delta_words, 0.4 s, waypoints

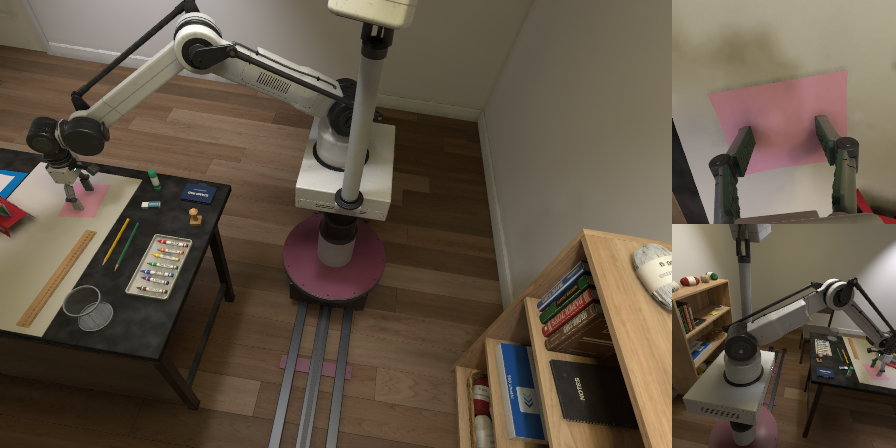R -712 1006 840, 0 100 0, -1 0 -100, 69. Base. Camera 1020, 7 79 62, 100 -9 0

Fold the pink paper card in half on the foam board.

R left 1 down 2 close 19
